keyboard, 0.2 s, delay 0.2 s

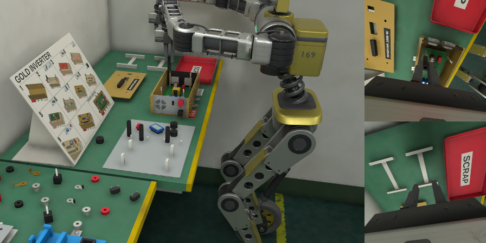R -79 575 1863, 0 100 -1, 99 -1 -17, 33. L -35 570 1573, 0 100 0, 99 0 -17, 13. Base. Camera 710, 2 48 88, 100 -3 0

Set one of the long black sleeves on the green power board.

L> d2 f5 x13
